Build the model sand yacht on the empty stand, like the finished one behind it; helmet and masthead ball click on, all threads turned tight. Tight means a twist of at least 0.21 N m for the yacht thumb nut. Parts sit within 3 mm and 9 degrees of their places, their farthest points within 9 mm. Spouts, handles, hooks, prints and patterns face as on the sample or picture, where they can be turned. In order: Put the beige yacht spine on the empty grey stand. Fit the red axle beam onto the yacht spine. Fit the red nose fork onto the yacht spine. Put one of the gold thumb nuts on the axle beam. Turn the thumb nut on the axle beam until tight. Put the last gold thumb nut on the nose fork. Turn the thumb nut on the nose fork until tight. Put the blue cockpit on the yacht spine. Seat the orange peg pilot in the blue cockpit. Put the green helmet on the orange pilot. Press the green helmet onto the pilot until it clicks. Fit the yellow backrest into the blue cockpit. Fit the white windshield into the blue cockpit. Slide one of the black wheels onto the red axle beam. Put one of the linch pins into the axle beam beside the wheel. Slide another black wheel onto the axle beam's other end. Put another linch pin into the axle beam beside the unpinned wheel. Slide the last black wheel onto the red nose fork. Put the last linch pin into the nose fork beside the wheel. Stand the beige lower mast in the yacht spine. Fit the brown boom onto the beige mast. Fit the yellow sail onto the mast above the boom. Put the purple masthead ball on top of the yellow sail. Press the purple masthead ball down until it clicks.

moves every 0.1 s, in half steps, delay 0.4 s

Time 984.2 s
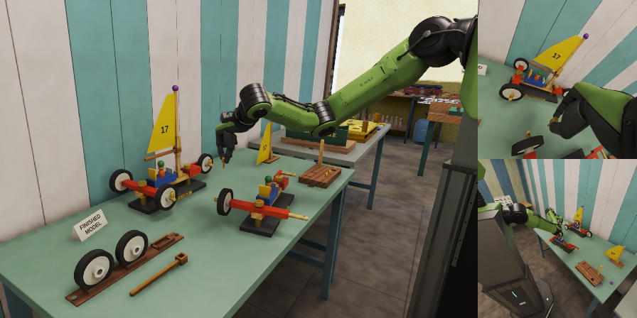C518 R489567469494599512447487584001t516535624i517558625m506545563r490543555e560540489

B498499510
R500500500500502500500
hold
hold
hold
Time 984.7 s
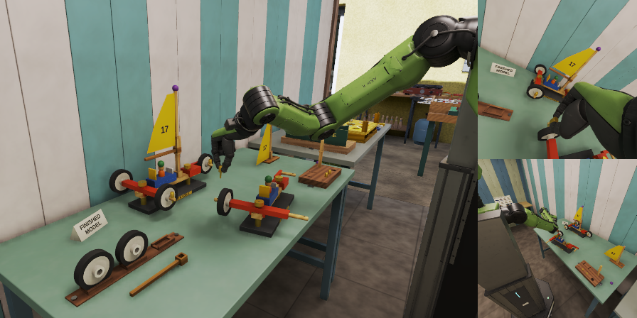C518 R488567451493599511438487577001t516535624i517558625m506545563r490543555e557540479

R495502504500506500500 B500500500
R487504511497514501500
R479506518495522502500
R476510524495528502500
R474512527495532502500
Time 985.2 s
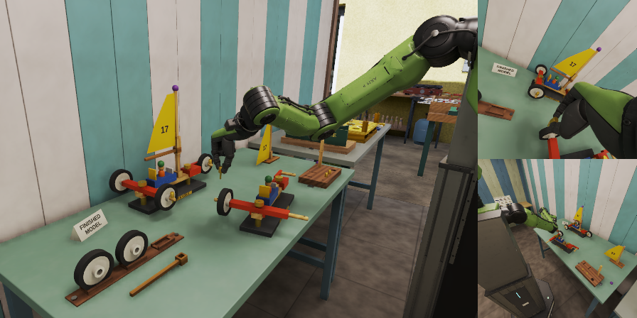C518 R488567451493599511438487577001t516535624i517558625m506545563r490543555e557540479

R475514530495534502500
R479514532496536500500
R481516531494538499500
R484516530496538500500
R489518530496536500500
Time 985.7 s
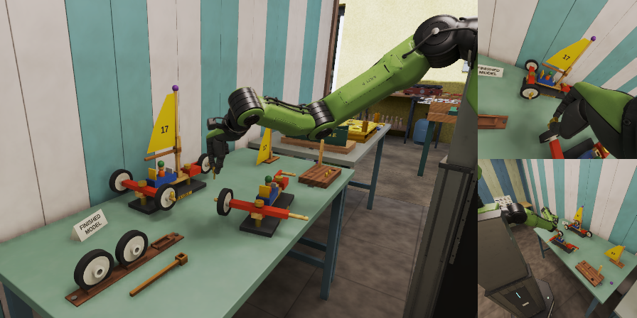C518 R483569456494599508455490589001t516535624i517558625m506545563r490543555e554538475

R494520528496536500500
R499522527496536498500
R503522524498536499500
R506524523498538499500
R511526522499538497500
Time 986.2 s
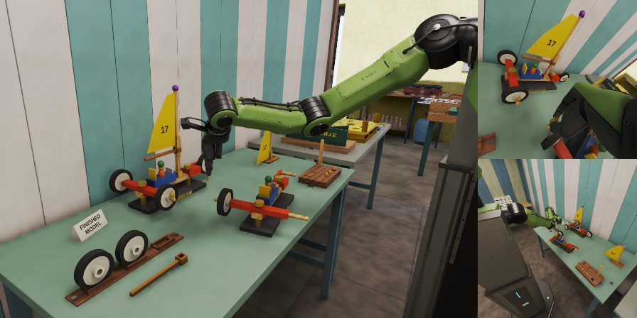C518 R478573463497600505484495599001t516535624i517558625m506545563r490543555e549534469

R517528520500536496500
R521530516502532496500
R522532514502528496500
R519532510503518499500
R514528507503510499500
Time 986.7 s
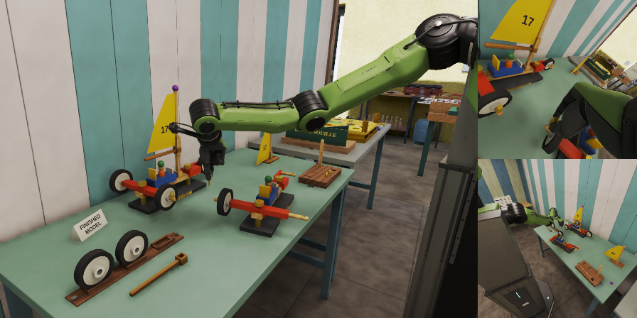C518 R479580470500600503522497598001t516535624i517558625m506545563r490543555e545530463

R509518505
R504506502500502500500
R501500498t502507498
hold
R500500500500498500500
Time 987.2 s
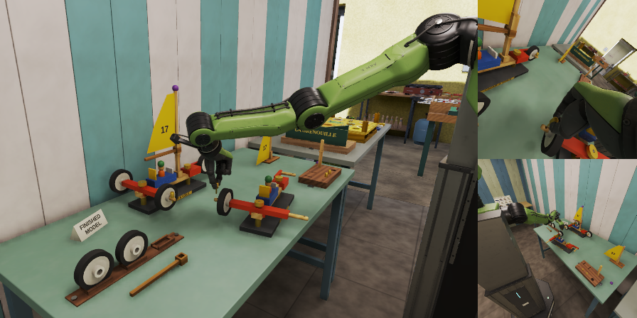C518 R484589473503600504542495591001t516535624i517558625m506545563r490543555e544528459

R500504500500494500500
R501508498502490501500
R501510498502490501500
R503510499500494500500
R500510500500496500500
